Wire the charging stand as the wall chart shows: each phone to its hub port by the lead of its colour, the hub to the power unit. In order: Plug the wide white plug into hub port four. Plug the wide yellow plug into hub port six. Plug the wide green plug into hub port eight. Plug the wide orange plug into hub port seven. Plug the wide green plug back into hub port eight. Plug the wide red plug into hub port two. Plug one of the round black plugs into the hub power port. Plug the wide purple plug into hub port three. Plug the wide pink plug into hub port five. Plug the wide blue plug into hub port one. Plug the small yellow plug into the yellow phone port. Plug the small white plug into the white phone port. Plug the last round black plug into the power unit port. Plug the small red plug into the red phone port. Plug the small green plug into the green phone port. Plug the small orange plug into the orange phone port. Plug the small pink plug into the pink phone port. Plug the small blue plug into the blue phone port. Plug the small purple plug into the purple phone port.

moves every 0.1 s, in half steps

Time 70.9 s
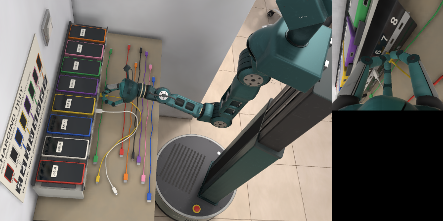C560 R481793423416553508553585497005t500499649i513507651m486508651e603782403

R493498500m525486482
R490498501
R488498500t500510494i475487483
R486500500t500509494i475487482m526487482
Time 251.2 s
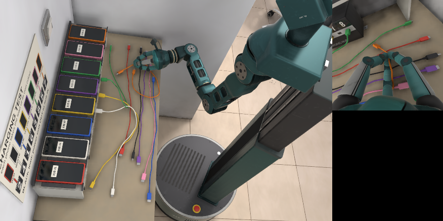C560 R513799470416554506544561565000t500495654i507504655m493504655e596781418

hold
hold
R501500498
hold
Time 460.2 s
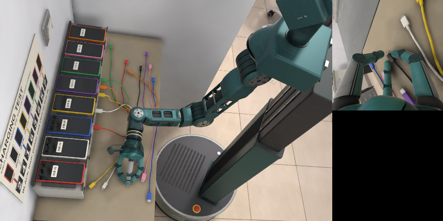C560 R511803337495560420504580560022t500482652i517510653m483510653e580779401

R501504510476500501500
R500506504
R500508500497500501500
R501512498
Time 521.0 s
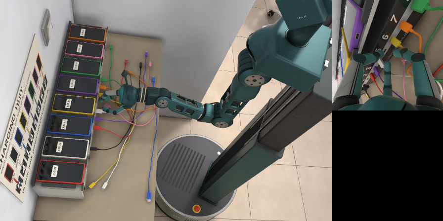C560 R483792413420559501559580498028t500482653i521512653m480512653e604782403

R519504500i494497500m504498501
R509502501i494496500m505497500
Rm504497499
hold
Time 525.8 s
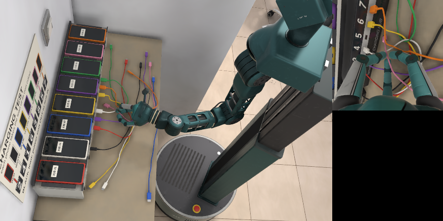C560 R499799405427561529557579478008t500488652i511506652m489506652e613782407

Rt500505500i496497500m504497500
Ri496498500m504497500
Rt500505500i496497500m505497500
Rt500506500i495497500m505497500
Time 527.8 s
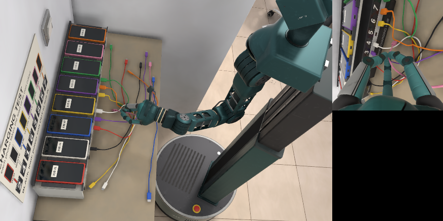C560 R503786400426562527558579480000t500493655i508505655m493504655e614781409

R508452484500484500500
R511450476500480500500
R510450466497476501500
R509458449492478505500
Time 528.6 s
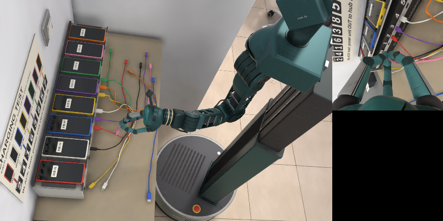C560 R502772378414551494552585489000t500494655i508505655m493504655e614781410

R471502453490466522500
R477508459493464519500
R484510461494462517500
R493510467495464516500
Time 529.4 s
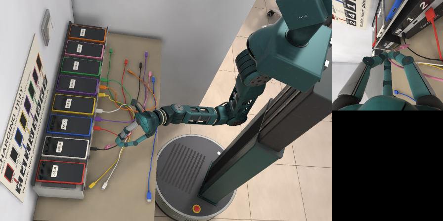C560 R502775363423532444535593506000t500494655i508505655m493504655e617781406

R541518484502456504500
R547522485506454502500
R552522486509454501500
R547522483513450501500
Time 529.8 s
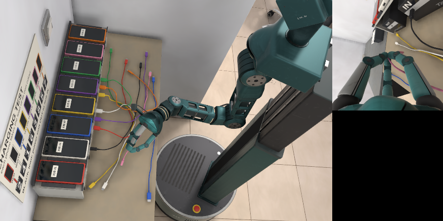C560 R513780360445535424529593521000t500494655i508505655m493504655e616781403

R539522480519446503500
R529522481525444502500
R519522481528446501500
R510516485526456500500
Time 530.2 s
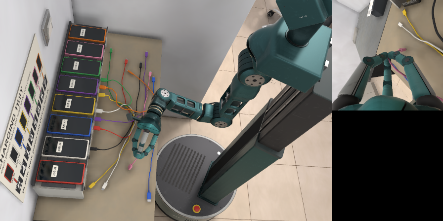C560 R519785356476548416515588546000t500493655i508505655m493504655e603782403

R506510490519466500500
R503504495510480499500
R501500498504492500500
hold
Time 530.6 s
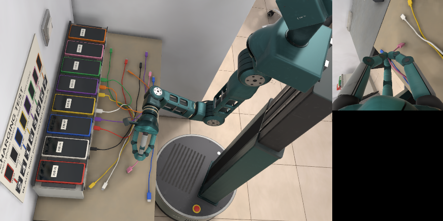C560 R520786355486554417509584553000t500493655i508505655m493504655e595782404

hold
hold
hold
hold
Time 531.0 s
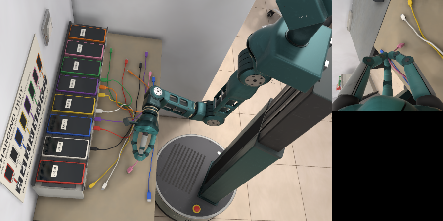C560 R520786355486554417509584553000t500493655i508505655m493504655e595782404

R499500497
hold
hold
hold
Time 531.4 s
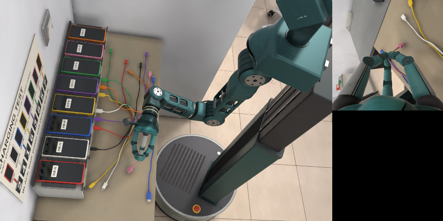C560 R520786354486554417509584553000t500493655i508505655m493504655e595782404

R506512506498506499500
R513526513498512499500
R515536517500516500500
R515538517500518500500
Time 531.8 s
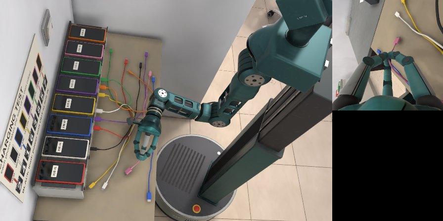C560 R522792357479554418514584552000t500493655i508505655m493504655e601782404

R513542513500520500500
R511542509500518500500
R507538507500516500500
R504530505500514500500
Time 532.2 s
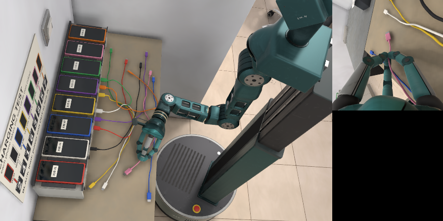C560 R524800359468553422521585549000t500493655i508505655m493504655e610782402

R502524504
R502514501
R500506500502502501500
hold
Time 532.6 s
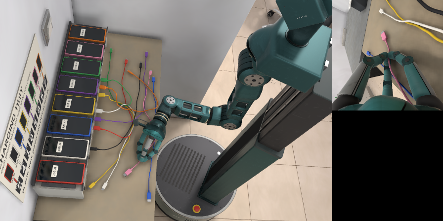C560 R524803359466554423522584549000t500493655i508505655m493504655e613782402

R500500500500500500500
R500500500
hold
hold
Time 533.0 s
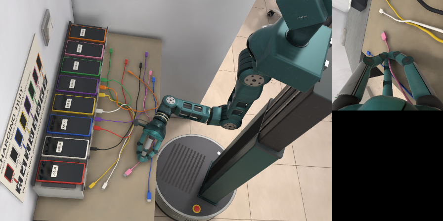C560 R524803359466554423521584549000t500493655i508505655m493504655e612782402

R500502500t500512493i485491491m514492491
R500504500t500503495i493496494m506497494
Rt500493497i503502497m496502497
R500502500t500490498i506504498m492504498
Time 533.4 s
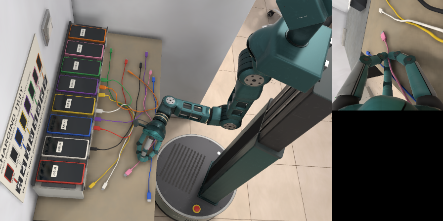C560 R524804359466554423521584549003t500490652i509505652m492505652e612782402

Rt500489500i507504499m492505499
Rt500494500m493504500
R500496500m497502500
R500490500t500501500i501500500
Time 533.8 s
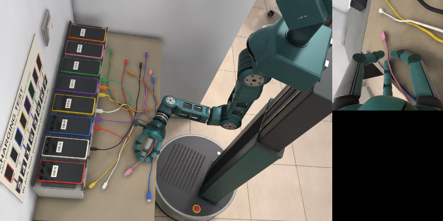C560 R524803359466554423521584549019t500482652i515509652m485509652e612782402

R500484500
R500480500m501500500
R500486500
hold
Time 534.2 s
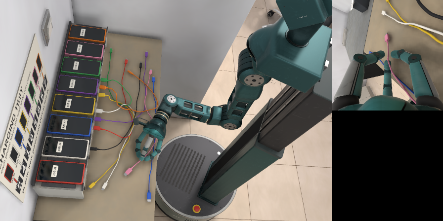C560 R524800359466554423522584549018t500483652i515509652m485509652e613782402

hold
hold
hold
R503500499t500498500i501501500m499501500
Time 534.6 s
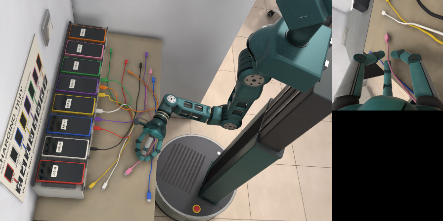C560 R524800359466554423521584549018t500483652i515509652m485509652e613782402

R504500498500502500500t500493500i505503500m495503500
R505500496500512500500
R503500492500522500500
R492500483500526500500
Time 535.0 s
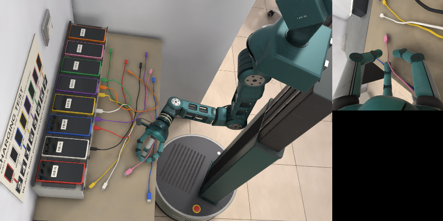C560 R524800358458554427527584546030t500476652i520511652m480511652e618781401

R477498476500528500500
R468498472500526500500
R469500475500524500500
R479500484
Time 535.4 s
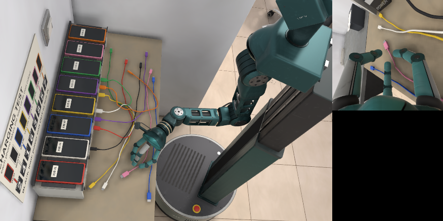C560 R518800353446554435535584541030t500476652i520512652m480511652e621780405

R494500494499506502500
hold
R502500501
hold
hold
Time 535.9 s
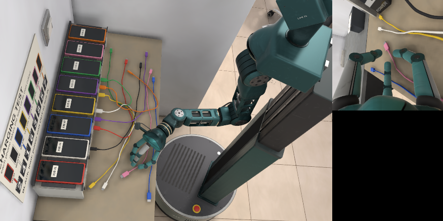C560 R518800353445553436535585541030t500476652i520512652m480511652e621780406

R493500481500504500500t500501500i499499500m501500500
R486500467501508498500t500503499i496498499m504498499
R479500465501512498500t500501500i499500500m501500500
R474500474500516500500t500503499i497498499m504498499
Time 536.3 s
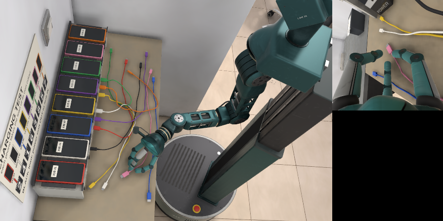C560 R515800348442554439538584539026t500478652i518510652m482510652e618781408

R475502479499516502500t500500501i501501501m499501501
R481504485499512502500
R488508490500508500500
R492510495t500499500
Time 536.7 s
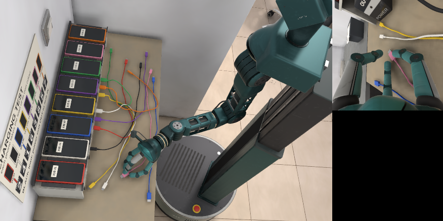C560 R510801344436554445541584535027t500478653i519511652m481511653e615781409

R497514498500502500500
R498514499
R500512500
R500512500
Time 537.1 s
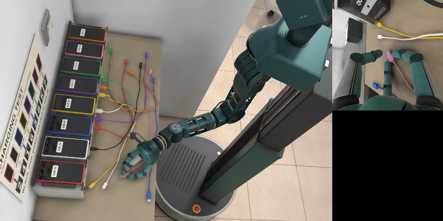C560 R510803344436553445541585534027t500477653i518511652m482511652e614781409

R500512500
hold
Ri502501501m498501501
Ri503502501m497502501
Rt500503500i500500501m501500501
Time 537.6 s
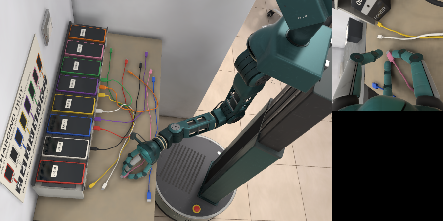C560 R510804344435553445540585534026t500478652i518510652m483510652e614781409

R500512500t500505500i497498501m503498501
R500514500t500505500
Rt500505500i497498501m503498501
R499514502t500505500i502501500m499501500
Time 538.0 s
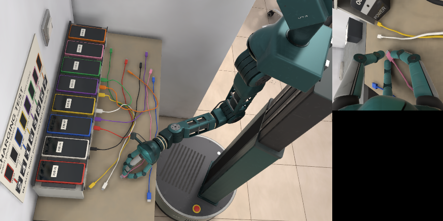C560 R510804344435553445540585534017t500484653i515508653m486508653e614781409

Rt500501499i499499499m502499499
R497516501t500503498i494497497m506496497
R499516502t500507496i488493494m512493494
Rt500512494i483490490m518490490
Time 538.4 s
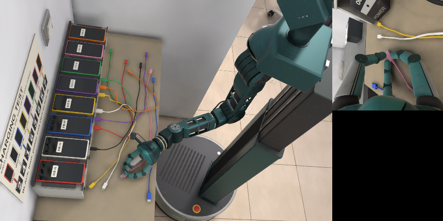C560 R510804344435553445540585534012t500489650i514508651m486508652e614781409

hold
R500514500t500505497
R500510500
R500504500t500499500
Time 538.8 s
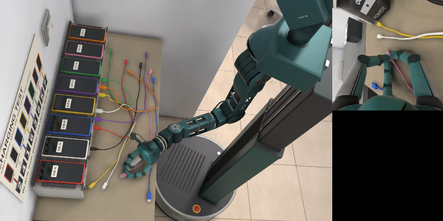C560 R510804344435553445540585535006t500497646i514508651m487508652e614781409

R499498502
R499494502
R500490500
R500484500
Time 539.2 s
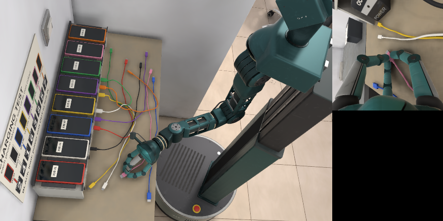C560 R510803344436554445541584535007t500496646i514508651m487508652e614781409

R502472501
R500462500
R500474500
R500490500
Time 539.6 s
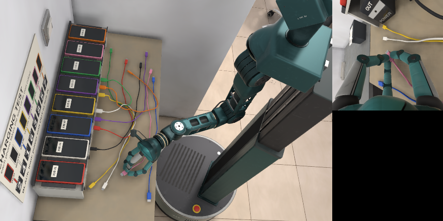C560 R510797344436554445541584535007t500496646i514508651m487508652e614781409

hold
hold
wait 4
R484476521498510503500
R468452546496522507500
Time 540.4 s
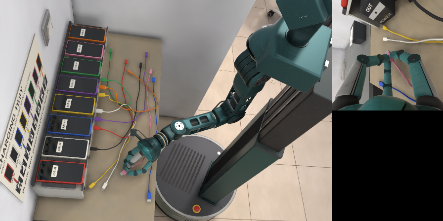C560 R509795345434553447541585533007t500496646i514508651m487508652e615781409

R456442576495536511500
R445446600494548513500
R445464615495554511500
R449482617496554509500
